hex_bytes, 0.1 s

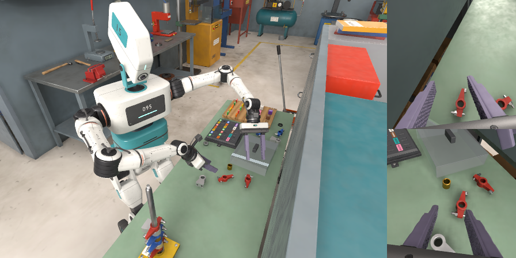R 89 813 823, 59 74 32, 47 1 -88, 53. L 296 744 812, 3 75 -67, -100 0 -4, 62. Base. Camera 917, 0 58 82, 100 0 0

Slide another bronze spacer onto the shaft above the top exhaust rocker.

89A7D28FB82A8127CD96C74C70F7AE8767F977D834800800800
